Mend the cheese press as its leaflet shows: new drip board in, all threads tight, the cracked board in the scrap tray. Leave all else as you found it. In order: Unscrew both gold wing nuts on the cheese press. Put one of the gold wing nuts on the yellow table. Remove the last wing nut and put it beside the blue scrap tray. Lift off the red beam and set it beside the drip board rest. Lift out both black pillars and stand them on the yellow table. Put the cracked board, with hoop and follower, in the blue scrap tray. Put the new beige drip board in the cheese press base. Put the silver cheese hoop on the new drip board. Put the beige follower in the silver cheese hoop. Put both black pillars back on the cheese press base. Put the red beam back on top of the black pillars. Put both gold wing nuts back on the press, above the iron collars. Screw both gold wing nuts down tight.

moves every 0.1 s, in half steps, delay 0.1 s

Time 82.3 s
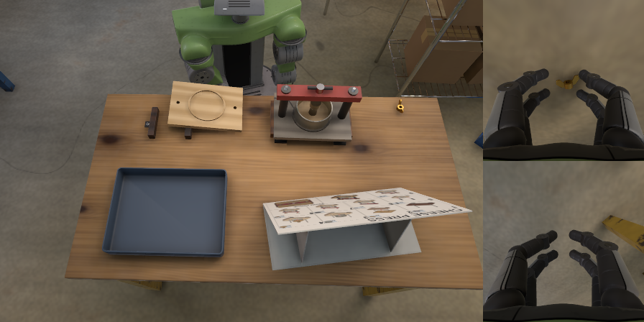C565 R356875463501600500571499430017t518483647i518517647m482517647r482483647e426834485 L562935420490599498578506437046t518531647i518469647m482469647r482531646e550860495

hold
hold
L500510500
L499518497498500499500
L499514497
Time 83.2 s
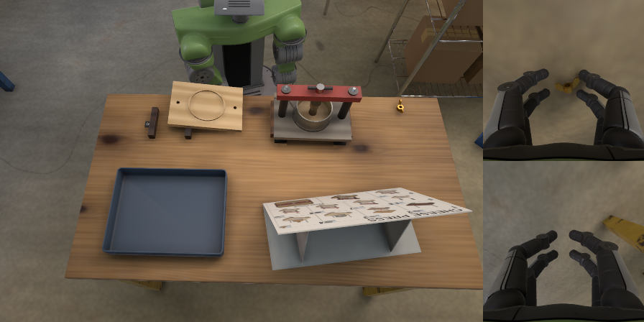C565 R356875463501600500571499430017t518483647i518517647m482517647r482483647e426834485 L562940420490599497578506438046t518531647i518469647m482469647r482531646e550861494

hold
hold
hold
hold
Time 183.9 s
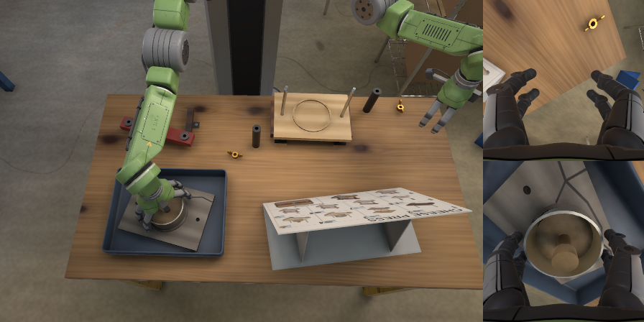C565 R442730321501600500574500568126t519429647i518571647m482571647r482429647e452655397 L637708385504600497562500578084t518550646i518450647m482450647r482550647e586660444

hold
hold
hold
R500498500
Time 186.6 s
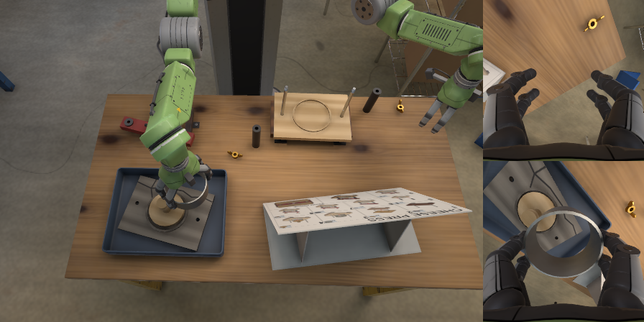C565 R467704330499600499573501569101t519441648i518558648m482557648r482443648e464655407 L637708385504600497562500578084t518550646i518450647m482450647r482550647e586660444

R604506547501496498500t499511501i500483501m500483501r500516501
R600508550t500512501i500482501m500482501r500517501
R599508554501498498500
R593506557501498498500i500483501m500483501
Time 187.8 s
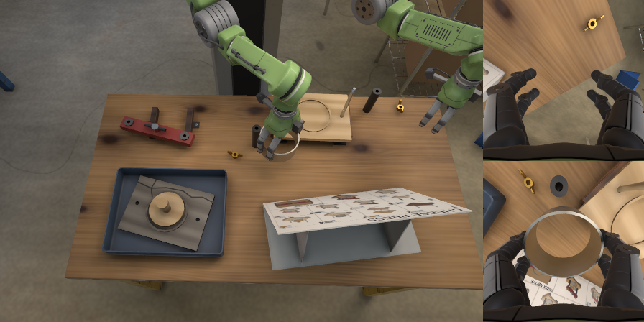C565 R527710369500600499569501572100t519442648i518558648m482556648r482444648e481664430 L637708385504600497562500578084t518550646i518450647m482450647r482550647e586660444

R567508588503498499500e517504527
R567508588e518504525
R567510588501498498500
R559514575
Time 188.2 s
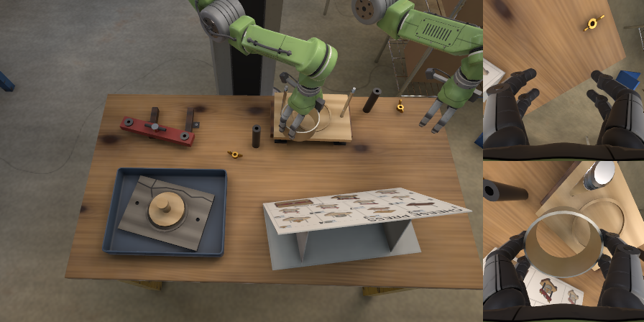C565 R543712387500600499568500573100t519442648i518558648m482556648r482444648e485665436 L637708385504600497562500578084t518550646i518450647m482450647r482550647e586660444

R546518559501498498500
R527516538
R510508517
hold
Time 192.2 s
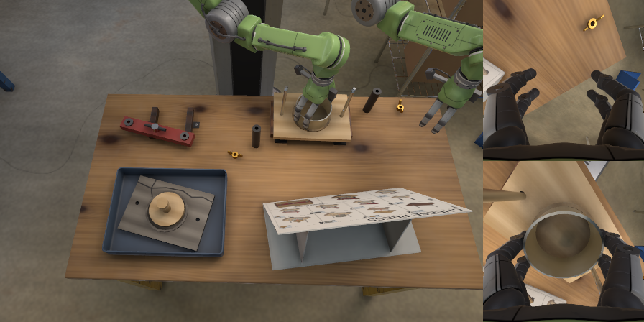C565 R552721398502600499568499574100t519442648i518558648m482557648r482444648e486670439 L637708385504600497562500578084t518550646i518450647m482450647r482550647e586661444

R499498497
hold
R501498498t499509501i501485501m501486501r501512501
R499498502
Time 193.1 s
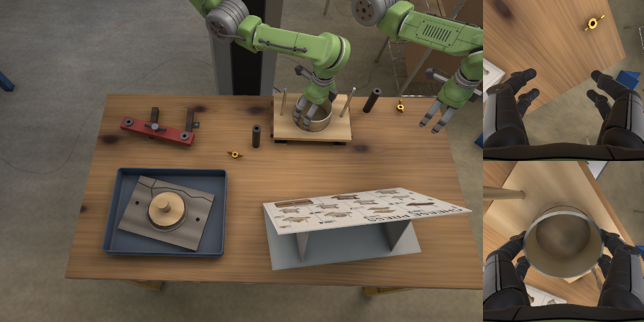C565 R552722398502600499568499574100t518442648i518558648m482557648r482443648e486670439 L637708385504600497562500578084t518550646i518450647m482450647r482550647e586661444

Ri501487502m501488501r501510501
Ri501487502m501488501r501510501
Ri501487501m501488501r501511501
Rt500509501i501486501m501487501r501512501
Rt500510501i501485501m501486501r501513501
Ri501485501m501486501r501513501
Rt499508501i501489501m501490501r501510501
Rt500502500i500496500m500497500r500503500
Rt500499500i500501500m500501500r500499500
R499498502t500498500i500501500m500501500r500499500
R499492502t500498500i500502500m500502500r500498500
R497466501t500498500i500502500m500502500r500498500
R494444499t500493500i500506500m500506500r500494500
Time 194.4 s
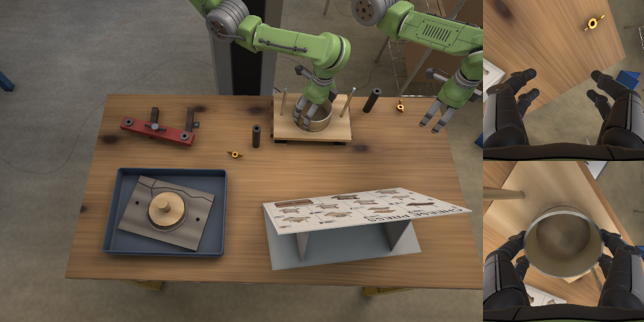C565 R552720398502600499568499574105t519439647i518560648m482559648r482441648e486670439 L637708385504600497562500578084t518550646i518450647m482450647r482550647e586661444

R479440489t500490500i500510500m500511500r500489500
R457450473t500492499m500509499r500490499
R435468454i500504499m500506499
R416484442502502501500i500501499
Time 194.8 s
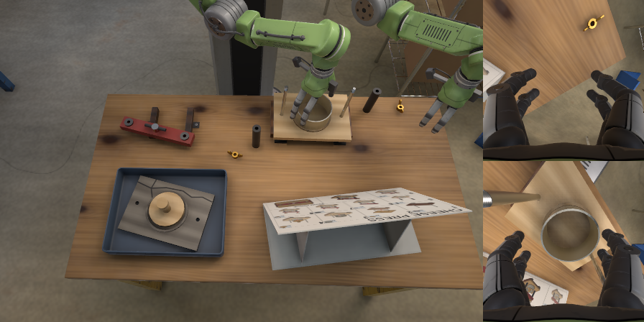C565 R546709394502600499568499574125t519429647i518570647m482569647r482431648e483666438 L637708385504600497562500578084t518550646i518450647m482450647r482550647e586661444

R408494436
R408500434499502502500
R408502434
R408502436499502502500r500499500
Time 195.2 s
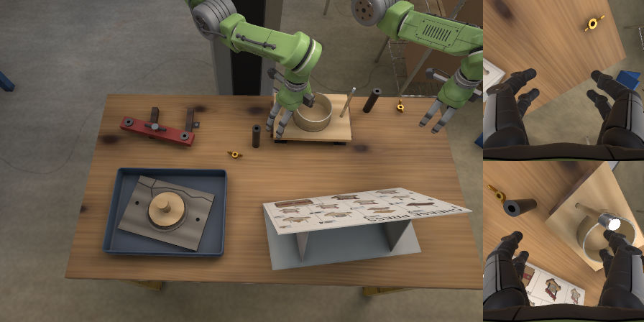C565 R527708380502600500569499573126t519429646i518571647m482571647r482430647e476666436 L637708385504600497562500578084t518550646i518450647m482450647r482550647e586661444

R408504436499504502500
R406504435
R407502434499502502500
R408502434499502502500
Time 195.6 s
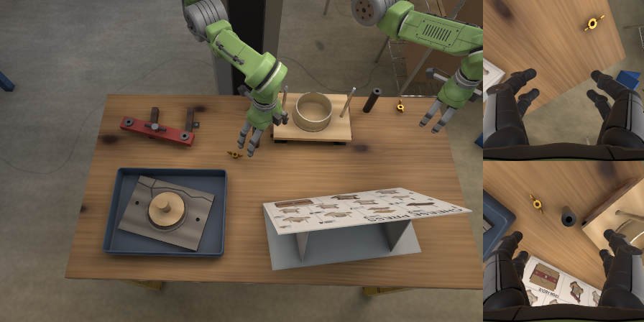C565 R507709366502600500570498571126t519429646i518571647m482571647r482429647e471665432 L637708385504600497562500578084t518550646i518450647m482450647r482550647e586661444

R408504436
R408504436499502502500
R407502434498504504500
R408502436
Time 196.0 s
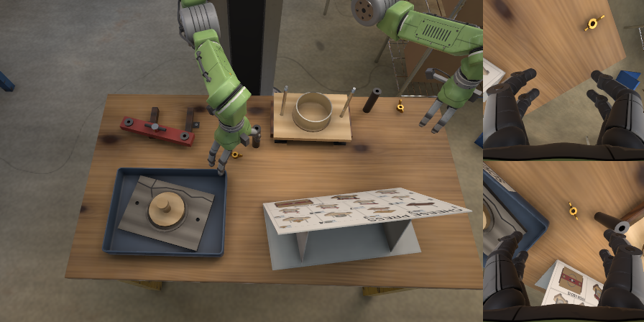C565 R487710352502600501571498570126t519429646i518571647m482571647r482429647e467664424 L637708385504600497562500578084t518550646i518450647m482450647r482550647e586661444

R408502436
R410502437499502502500
R408500434e475476441
R408502434497502501500e471472442
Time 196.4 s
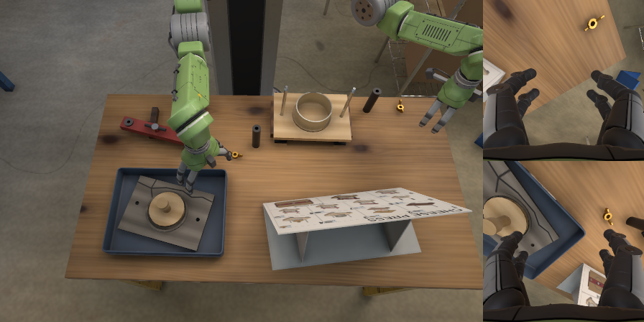C565 R467710339501600501572499569126t519429646i518571647m482571647r482429647e462660413 L637708385504600497562500578084t518550646i518450647m482450647r482550647e586661444

R408502434497502501500
R411502438497502501500
R424500448497502501500
R443500460
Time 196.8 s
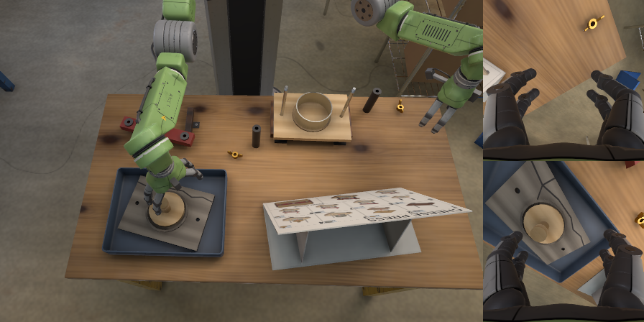C565 R448711325501600501573499568126t519429646i518571647m482571647r482429647e454653400 L637708385504600497562500578084t518550646i518450647m482450647r482550647e586661444

R470498478
R492496494
hold
hold
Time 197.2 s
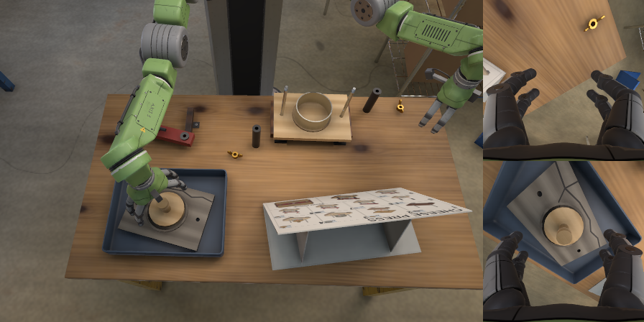C565 R442711321501600500573499568126t519429646i518571647m482571647r482429647e452652398 L637708385504600497562500578084t518550646i518450647m482450647r482550647e586661444

hold
hold
hold
hold
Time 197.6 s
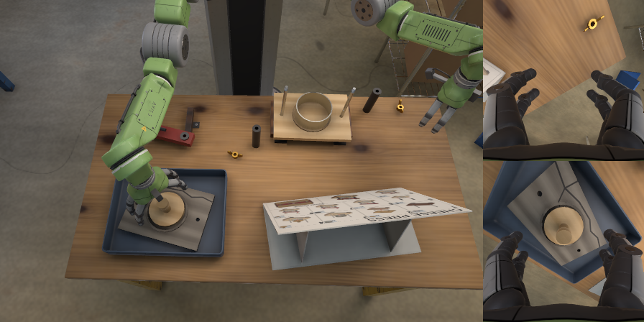C565 R442711321500600500573500568126t519429646i518571647m482571647r482429647e452652398 L637708385504600497562500578084t518550646i518450647m482450647r482550647e586661444

hold
hold
R501498503
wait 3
R500500504t499506500i500494500m500495500r500505500
R500502504t499512500i500489500m500489500r500510500
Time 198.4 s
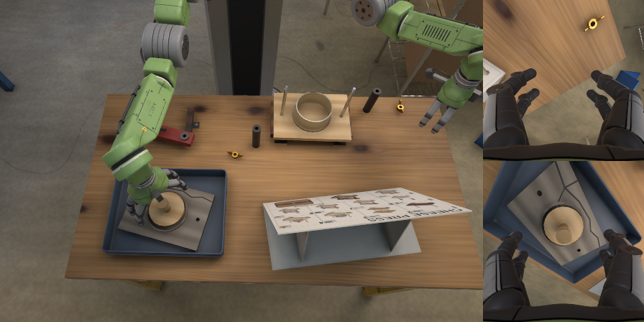C565 R442711321500600500573500568123t519430647i518569647m482570647r482430647e452652398 L637708385504600497562500578084t518550646i518450647m482450647r482550647e586661444

R499504502t500512500i500488500m500489500r500511500
R499504502t500509500i500489500m500490499r500510499
R499504502t500505500i500489500m500490499r500510499
R501506503t500504500i500488500m500489500r500511500
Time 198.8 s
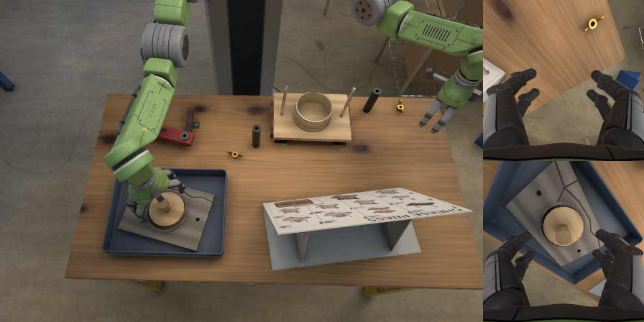C565 R442712321500600500573500568095t518443647i518555647m482555647r482444647e452652398 L637708385504600497562500578084t518550646i518450647m482450647r482550647e586661444

R501506503t500505500i500488500m500488500r500512500
R500506504t500507500i500488500m500487500r500512500
R499506502t500508500i500488500m500488500r500512500
R499506502t500508500i500488500m500488500r500512500
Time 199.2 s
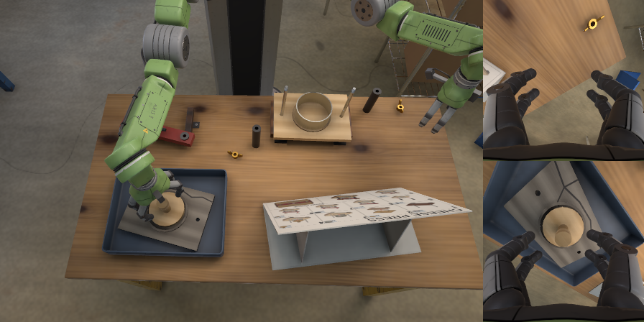C565 R442714321500600500573500568073t518451647i518540647m482541646r482458647e453653398 L637708385504600497562500578084t518550646i518450647m482450647r482550647e586661444

R499506502t500508500i500495500m500495500r500510500
R499510502t500509500i500495500m500495500r500505500
R499524502t500510500m500497500r500504500
R500536504t500503499i500494499m500494499r500505499
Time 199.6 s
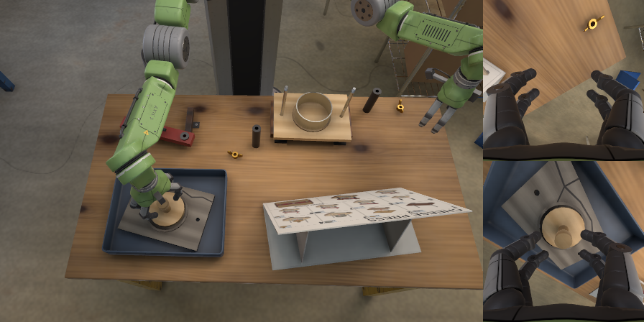C565 R442718321500600500573500568055t518462647i518533647m482534647r482466647e452654398 L637708385504600497562500578084t518550646i518450647m482450647r482550647e586661444

R501526503t500514497i500477494m500476494r500524494
Rt500504500i500500499m500499500r500501500
Rt500510499i500491498m500490498r500510498
Rt500497502i500512503m500512503r500488503
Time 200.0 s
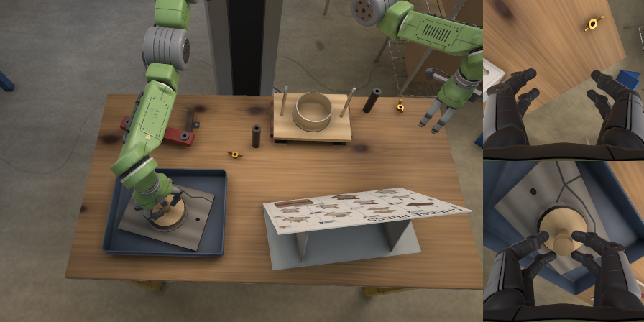C565 R443721321500600500573500568038t518470646i518524645m482524645r482476645e453655398 L637708385504600497562500578084t518550646i518450647m482450647r482550647e586661444

Rt500500501i500501502m500500502r500500502
R498500504t500503501i500499502m500498502r500502502
Ri500496500m500496500r500505500
Rt500505500i500495500m500494500r500506500
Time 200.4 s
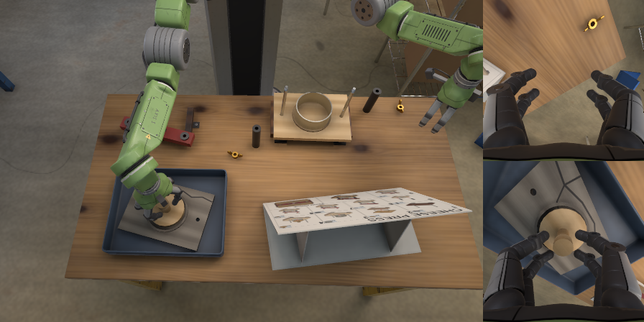C565 R442721321500600500573500568034t518474647i518524647m482523647r482477647e453655398 L637708385504600497562500578084t518550646i518450647m482450647r482550647e586661444

Rt500505500i500495500m500494500r500506500
Rt500505500i500495500
Rt500505500i500495500m500494500r500506500
Rt500505500i500495500m500494500r500506500
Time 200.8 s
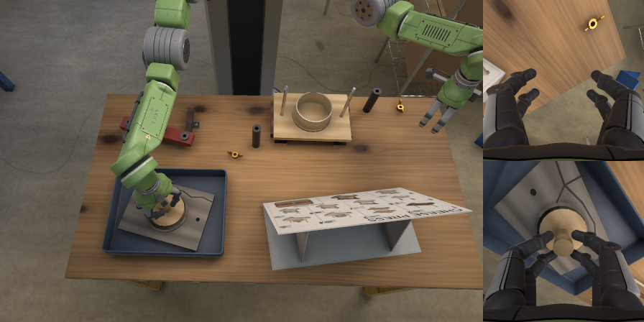C565 R442721321500600500573500568023t518479647i518519647m482517647r482483647e453655398 L637708385504600497562500578084t518550646i518450647m482450647r482550647e586661444

Rt500505500i500495500m500494500r500506500
Rt500505500i500495500m500494500r500505500
Rt500505500i500495500r500501500
Rt500505500i500499500m500499500
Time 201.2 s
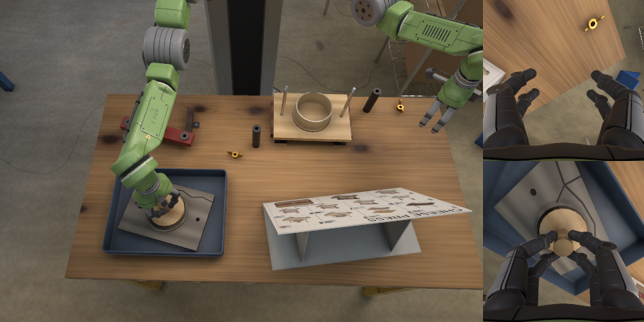C565 R442721321500600500573500568013t518485647i518514647m482511647r482488647e453655398 L637708385504600497562500578084t518550646i518450647m482450647r482550647e586661444

Rt500507497i500490496m500489495r500512495
Rt500518491i500473486m500473485r500529484
R499494502t500520489i500469483m500470482r500531482
R499478502t500516492i500474486m500480489r500520489
R499460502m500482491
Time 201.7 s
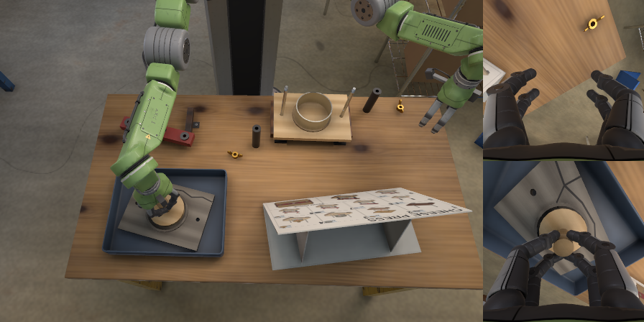C565 R442721321500600500573500568006t520489645i518511646m482505644r482494645e453654398 L637708385504600497562500578084t518550646i518450647m482450647r482550647e586661444

R499438502t498513494i500478488m500481489r500521489
R505422504t498514493i500477487m500479488r500522487
R527434514t498515492i500474486m500477486r500524486
R553456523t498517491i500472484m500475485r500526484
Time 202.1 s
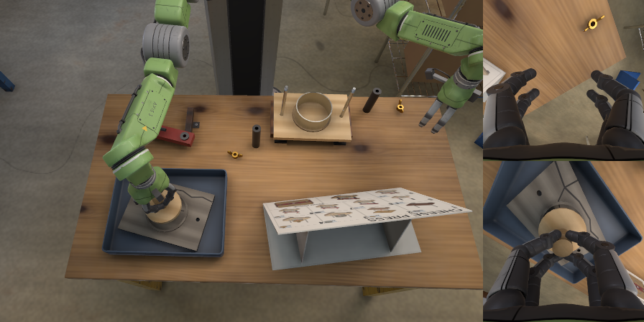C565 R443707321500600499573500568005t520490645i518511645m482505644r482494645e454651399 L637708385504600497562500578084t518550646i518450647m482450647r482550647e586661444

R580474532t498516491i500473484
R598482540502498501500i500473485r500526485
R605488543m500476486
R605492543
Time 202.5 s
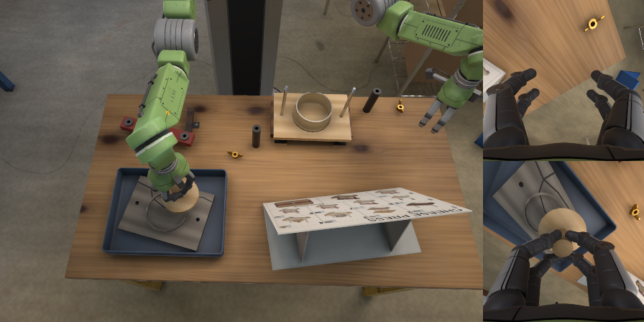C565 R461702328500600500573501569004t520490644i518510645m482505644r482494645e462654406 L637708385504600497562500578084t518550646i518450647m482450647r482550647e586661444

R605494545501498498500t498516491i500472484m500475484r500527484
R603494549501496498500
R600492550
R597492553
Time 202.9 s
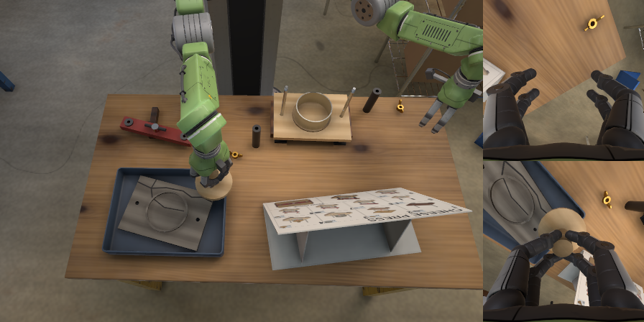C565 R484701337500600499571501570004t520491644i518510645m482505644r482494645e470656412 L637708385504600497562500578084t518550646i518450647m482450647r482550647e586661444

R597494559501498498500
R592494564503496499500
R590492569
R585492571501498498500
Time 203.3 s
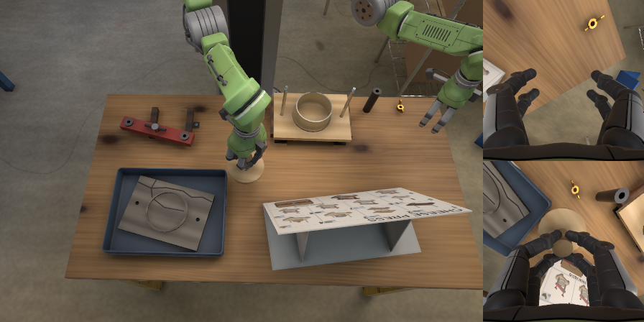C565 R505700349499600500570500571004t520491644i518510645m482505644r482494645e477658419 L637708385504600497562500578084t518550646i518450647m482450647r482550647e586661444

R583494575501498498500
R579494580501496498500e521498533 Le501502498
R575492583
R572492586
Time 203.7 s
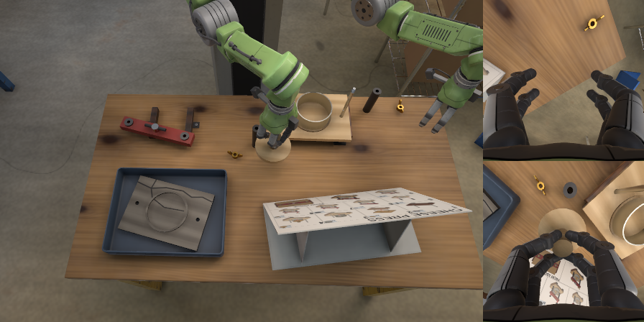C565 R524699366500600500569500572004t520491644i518510645m482505644r482494645e481658427 L637708385504600497562500578084t518550646i518450647m482450647r482550647e586661444

R569494587503498499500e518492529 Le501502498
R569494587
R569492587501498498500
R566492585501498498500
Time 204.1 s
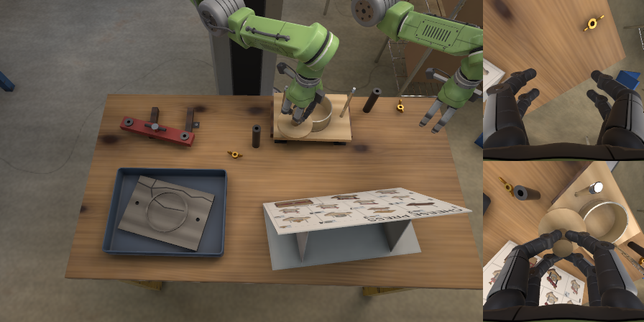C565 R540698384500600500568500573004t520491644i518510645m482505644r482494645e486658434 L637708385504600497562500578084t518550646i518450647m482450647r482550647e586662444

R553494573
R541496557
R521496531
hold
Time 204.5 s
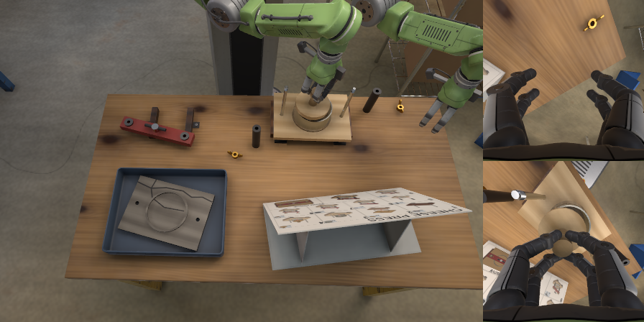C565 R552697398500600500568500574004t520491644i518510645m482505644r482494645e489658437 L637708385504600497562500578084t518550646i518450647m482450647r482550647e586662444

R497498501
R497498501500498500500
R497498501
hold
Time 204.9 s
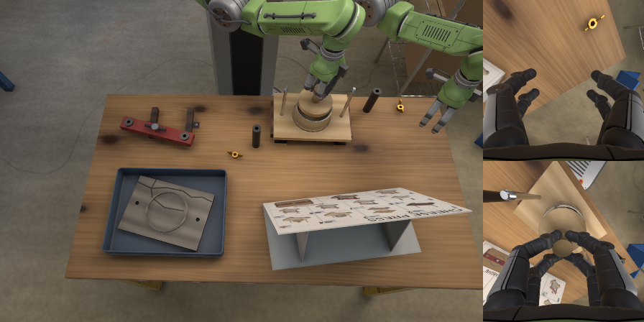C565 R552697398500600500567500574004t520491644i518510645m482505644r482494645e489658437 L637708385504600497562500578084t518550646i518450647m482450647r482550647e586662444

hold
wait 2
R496498500
hold
hold
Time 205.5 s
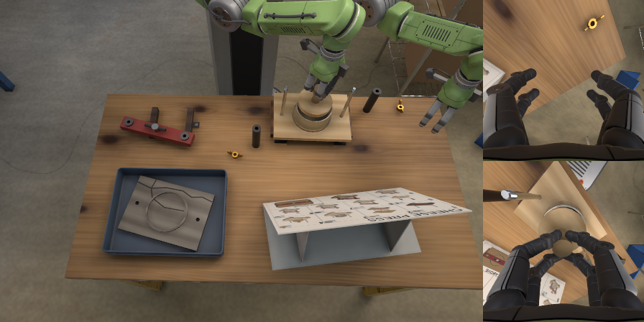C565 R552697398500600500567500574004t520491644i518510645m482505644r482494645e489658437 L637708385504600497562500578084t518550646i518450647m482450647r482550647e586662444

hold
R497512501499500497500e492500503 Le501502498
R497524501497500497500
R497518503497500497500
R497508501
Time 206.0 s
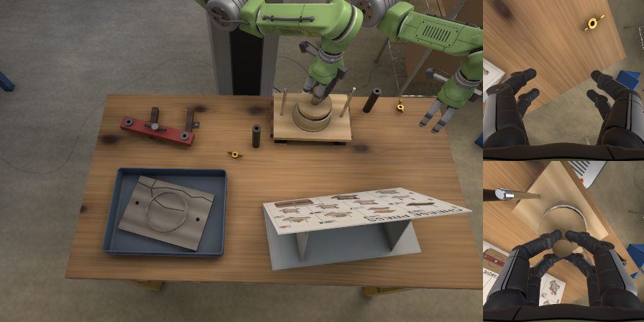C565 R552700398501600499567500574004t520491644i518510645m482505644r482494645e488659438 L637708385504600497562500578084t518550646i518450647m482450647r482550647e586662444

R497512501
R497516501 L497498501
R499510502
Rt498517491i500471483m500474483r500528483
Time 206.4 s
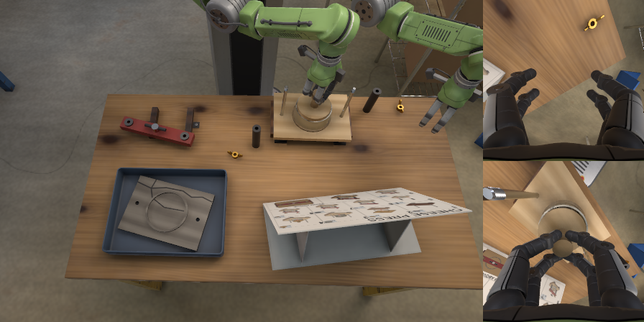C565 R552703398502600499567500574003t520491644i518510645m482505644r482494645e487661438 L637708385504600497562500578084t518550646i518450647m482450647r482550647e586662444

R497498501
hold
hold
hold
R497512501
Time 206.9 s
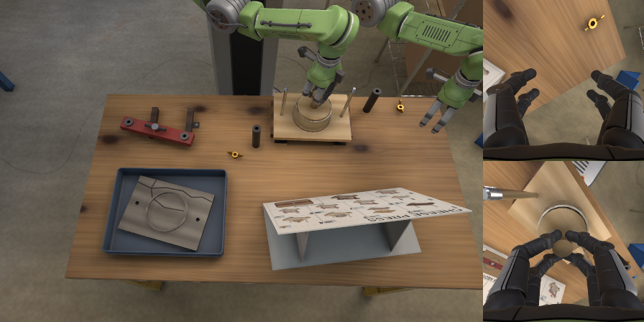C565 R552703398502600499567500574003t520491644i518510645m482505644r482494645e487661438 L637708385504600497562500578084t518550646i518450647m482450647r482550647e586662444

R497528501
R497538503
R497540503
R497534503
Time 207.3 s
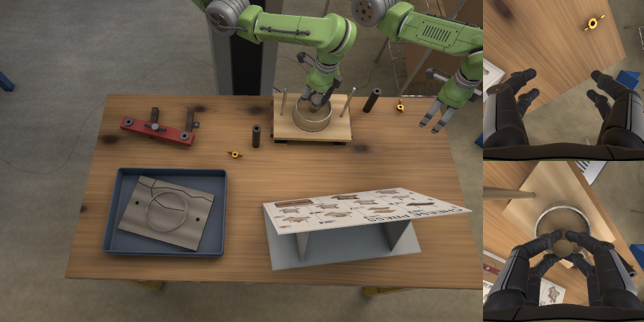C565 R552711398502600499567500574003t520491644i518510645m482505644r482494645e486665439 L637708385504600497562500578084t518550646i518450647m482450647r482550647e586662444

R497522501
R499508502
R497502501
hold
hold
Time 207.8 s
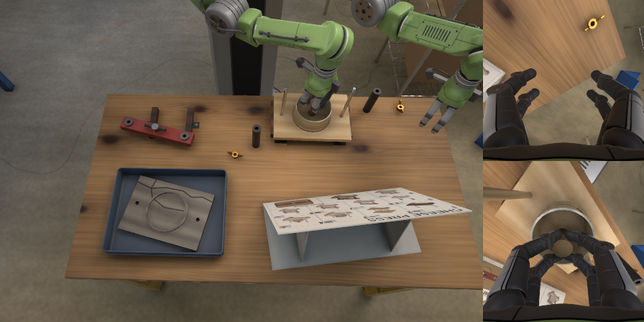C565 R552714398502600499567500574003t520491644i518510645m482505644r482494645e486666439 L637708385504600497562500578084t518550646i518450647m482450647r482550647e586662444

Rt499514493i500475486m500478487r500524486 L486496496500512500500t500495500i500505500m500505500r500495500
R497500501t499501498i500491495m500495496r500507495 L474496489500524500500t500489500i500511500m500511500r500489500
Rt499487502i500511501m500515502r500486501 L467494486501530498500t500489500i500512500m500512500r500488500
R497494501t498482503i500518502m500523503r500479502 L467494486501534498500t500492500i500512500m500512500r500488500
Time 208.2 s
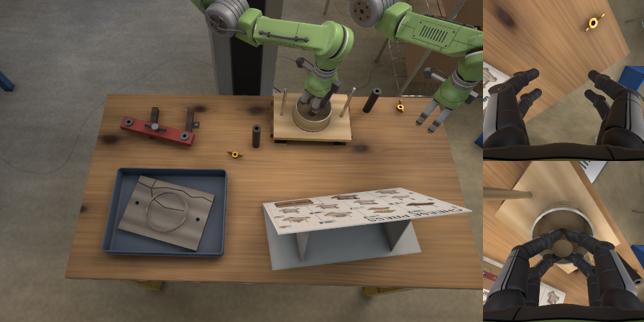C565 R552714398502600499567500574007t521488644i518511645m482506644r482492644e486666439 L633707383504600497573499568067t518541647i518458647m482459647r482541647e584662444

R497468501t498481503i500520502m500526503r500477503 L469494487502538501500t500494500i500512500m500512500r500488500
R494444498500502500500t498489501i500513501m500516501r500483501 L470494489502538501500t500490500i500512500m500511500r500489500
R485448480500504500500t499497500i500504500m500505500r500494500 L472494490500538500500t500489500i500505500m500505500r500495500
R473466458500508500500r500501500 L472494488500538500500t500495500i500505500m500504500r500496500
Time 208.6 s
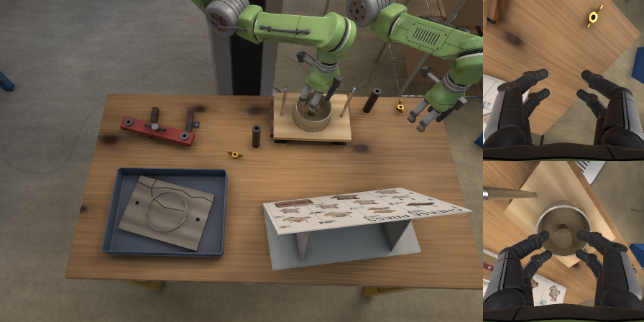C565 R551705396502600498568500573043t518470647i518529647m482530647r482470646e487662438 L627706380503600497589499545044t518531647i518471647m482471647r482529647e581662443

R461482433502514501500t500502500r500502500 L472496488502536501500
R452492414502518501500m500499500r500502500 L472496488502536501500t500496499i500510498m500510498r500490498
R446498407500520500500 L474496489502538501500t500498500i500501500m500501500r500499500
R446500407499522502500 L474494489502538501500t500495499i500506498m500506498r500494498
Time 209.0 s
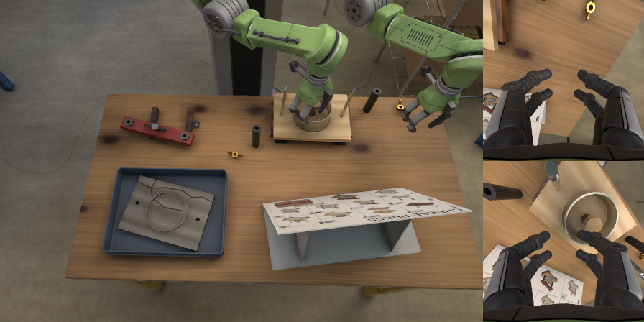C565 R541703379502600499577499564040t518472647i518529647m482528647r482472647e486660431 L622706377502600498598499518034t518527646i518477646m482476646r482523646e580661442

R446500409499524502500 L472494490500536500500t500500501i500496501m500497501r500504501
R446500409499524502500 L472496490500536500500
R446500409500524500500 L472494490502538501500i500496501r500504501
R446500407500522500500 L471494487502538501500t500501500m500498500
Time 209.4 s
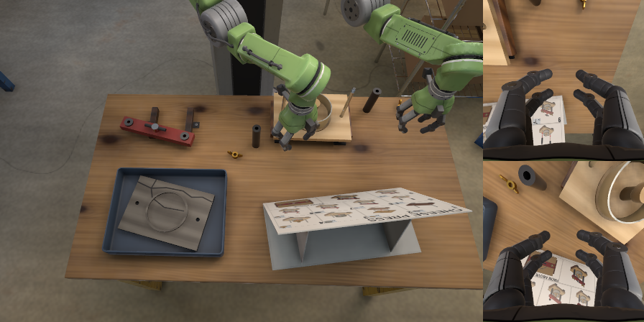C565 R530703359501600500587499550040t518472647i518529647m482528647r482472646e485658420 L616705375501600498599499490037t518527647i518474647m482474647r482527647e578659441

R448502408499520502500 L471496487502538501500
R449500411497520501500 L469496487502536501500
R456500425497516501500 L469494487502530501500
R465498444497510501500 L472494490500524500500
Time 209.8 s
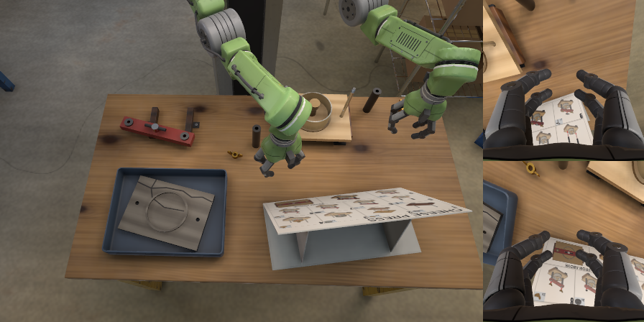C565 R519704340500600501593499537040t518472647i518529647m482528647r482472646e484654408 L610705371500600500594500465038t518527647i518473647m482473646r482527647e576658440

R481498472 L485496496500514500500
R493498495 L493496501
hold
hold
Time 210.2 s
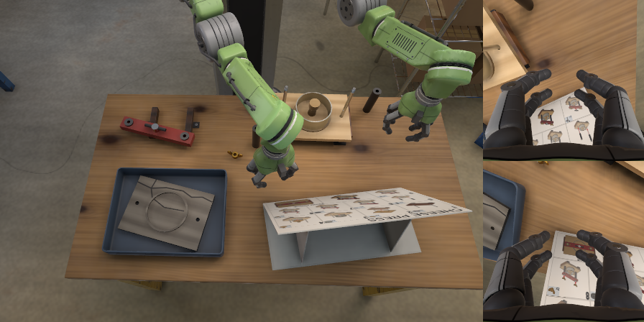C565 R516704336500600500594500535040t518472647i518529647m482528647r482472646e484653406 L607704371500600500591500459038t518527647i518473647m482473646r482527647e575658439

L499500502
hold
hold
R499500502
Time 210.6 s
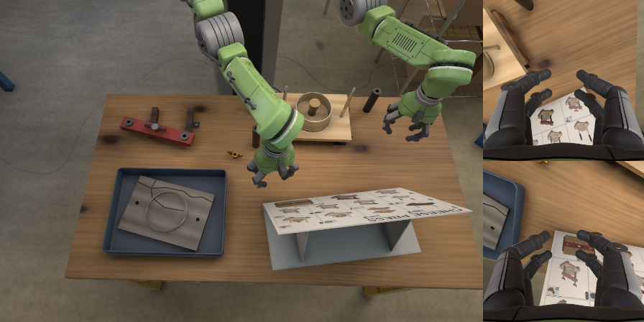C565 R517704336500600500594500535040t518472647i518529647m482528647r482472646e484653406 L608704371500600500591500459038t518527647i518473647m482473646r482527647e575658439

hold
R499498502
hold
hold
B496500500
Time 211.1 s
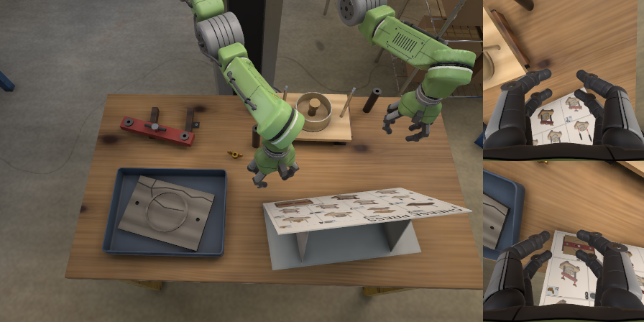C565 R517704336500600500594500535040t518472647i518529647m482528647r482472646e484653405 L608704371500600500591500459038t518527647i518473647m482473646r482527647e575658439

B485501499
B470503498
B457504497
B448505497
